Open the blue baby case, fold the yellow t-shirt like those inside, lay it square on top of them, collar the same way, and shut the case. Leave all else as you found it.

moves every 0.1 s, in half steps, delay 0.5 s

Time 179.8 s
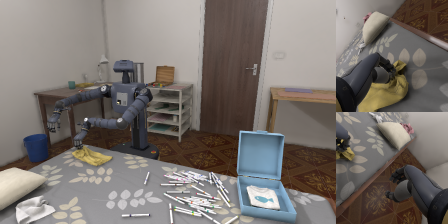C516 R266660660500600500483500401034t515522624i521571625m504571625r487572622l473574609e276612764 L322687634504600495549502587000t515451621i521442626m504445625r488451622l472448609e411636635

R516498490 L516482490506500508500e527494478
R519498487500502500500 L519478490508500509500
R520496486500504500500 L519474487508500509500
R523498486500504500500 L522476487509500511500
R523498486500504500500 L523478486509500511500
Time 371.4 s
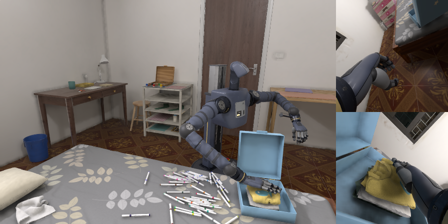C516 R627691495538592491590461478028t555604574i527641600m505653602r482643600l460622585e529615537 L736658603499600491502509600034t515477624i521429625m504428625r487428622l472426609e740598710

R502506501500500497500
R503508500500500497500e501522508
R503510500498500496500
R503512500498500496500
R503512497498500496500
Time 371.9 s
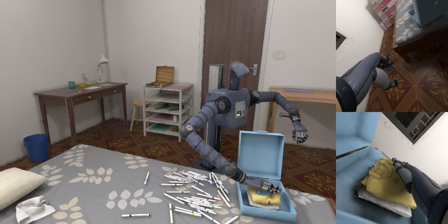C516 R627691495539592491589460478028t555604574i527641600m505653602r482643600l460622585e529616538 L736658603499600491502509600034t515477624i521429625m504428625r487428622l472426609e740598710

R503512500500498494500
R502512501
R500512500500500497500e501526514
R500510500
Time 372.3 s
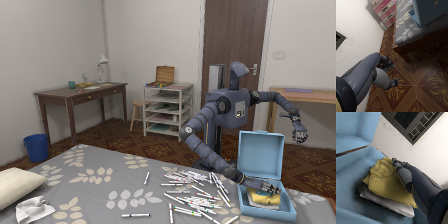C516 R627693495541591490588458479028t555604574i527641600m505653602r482643600l460622585e529620540 L736658603499600491502509600034t515477624i521429625m504428625r487428622l472426609e740598710

R499512502500500497500
R500510497498500499500
R500512500
R500510500e503516508
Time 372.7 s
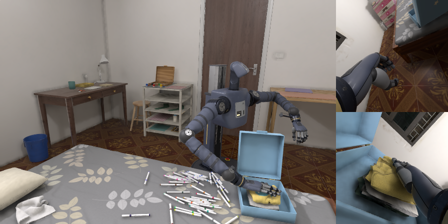C516 R628695495544589490587455480028t555604574i527641600m505653602r482643600l460622585e529625542 L736658603499600491502509600034t515477624i521429625m504428625r487428622l472426609e740598710

R500512500
R500514500
R500512500i500503496
R500510500i500501498e502514507
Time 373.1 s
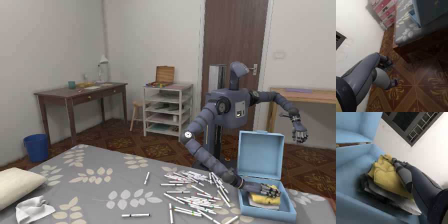C516 R628698495545589490586454480028t555604574i527641600m505653602r482644600l460622585e530628544 L736658603499600491502509600034t515477624i521429625m504428625r487428622l472426609e740598710

R500510500i500501497r500503496e502516510
R499510502i500501497r500502497e503514508
R499510502i500502496r500502496e502510507
Rt501500500i500502495r500502496
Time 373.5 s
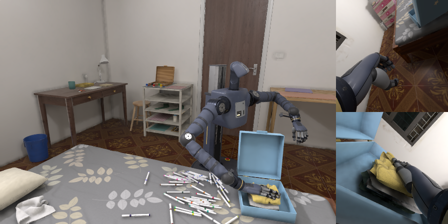C516 R628700495545589489586454480028t555604574i527641600m505653602r482644599l460622585e531632545 L736658603499600491502509600034t515477624i521429625m504428625r487428622l472426609e740598710

Ri501503494r500502496
Ri501504491r500502495
Rt501499501r500503494
Ri500502499r499504492
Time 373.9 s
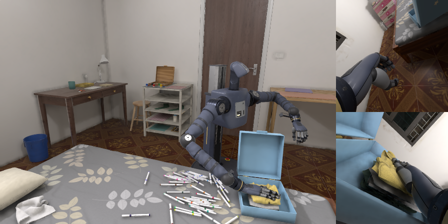C516 R628701495545589489586453480028t555604574i526642599m505653602r482644599l460623585e531634547 L736658604499600491502509600034t515477624i521429625m504428625r487428622l472426609e740598710

Ri500497506r500500499
Rt499500501r500499502l501500500
Rm500500501r500497506
Ri499499502r500499503
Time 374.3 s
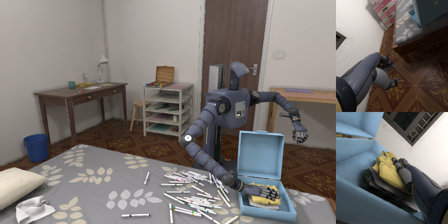C516 R628702495545589489586454480030t556604574i527646591m505654601r482646596l460623585e531635547 L736658603499600491502509600034t515477624i521429625m504428625r487428622l472426609e740598710

Ri499499502r500498503
Rt501499501
Rm499499501
hold
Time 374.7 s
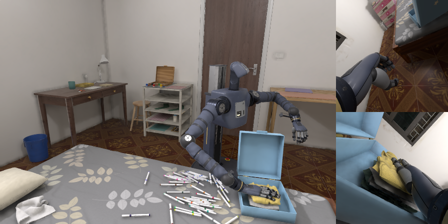C516 R628702495545589489586454480030t556604574i527644595m505654601r482647595l460623585e531635547 L736658603499600491502509600034t515477624i521429625m504428625r487428622l472426609e740598710

Rt499500501i500499501
Rm500499500
R500498500i500499501
R500488500t501499500i500499501
R500480500t501499500
